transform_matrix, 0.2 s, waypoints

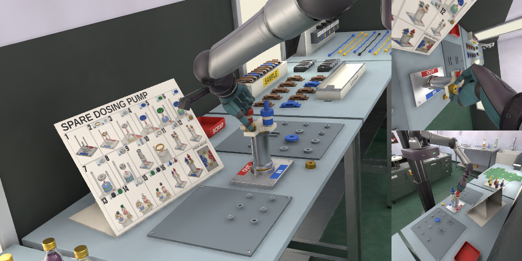R 492 55 965, -41 -28 -87, 57 -82 0, 13, tips 15 27 125, 16 67 126, 6 44 74, -10 41 66, -21 39 60. Base. Camera -12 1119 1369, 50 -80 -32, -86 -49 -13
matrix: 0.712 0.571 -0.409 0.492 0.495 -0.821 -0.285 0.055 -0.499 0.000 -0.867 0.965; gripper: 0.013; thumb: 0.015 0.027 0.125; index: 0.016 0.067 0.126; middle: 0.006 0.044 0.074; ring: -0.010 0.041 0.066; little: -0.021 0.039 0.060
base: 0.000 0.000 0.000

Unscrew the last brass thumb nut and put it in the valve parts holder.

matrix: 0.712 0.575 -0.403 0.490 0.497 -0.818 -0.289 0.053 -0.496 0.006 -0.868 0.962; gripper: 0.000; thumb: 0.016 0.036 0.122; index: 0.017 0.057 0.123; middle: 0.006 0.044 0.071; ring: -0.010 0.041 0.063; little: -0.021 0.039 0.058
base: -0.001 0.000 0.000
